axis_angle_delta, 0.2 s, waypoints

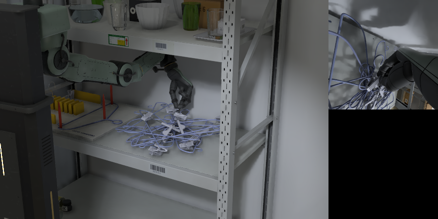R 725 -184 109, -66 -12 -74, 56 -73 -38, 0, tips 18 51 146, 31 65 150, 7 61 148, -13 52 67. Base. Camera -1274 -1101 901, 84 41 -35, 44 -90 -1

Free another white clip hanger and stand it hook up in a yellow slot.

position: 0.1 0.0 -0.1; rotation: 0.23 -0.97 0.02 0.2; gripper: 0.1; thumb: 0.3 -0.9 0.0; index: 0.0 0.8 0.0; middle: 0.1 1.2 0.1; ring: 0.0 -0.1 0.5
base: 0.0 0.0 0.0
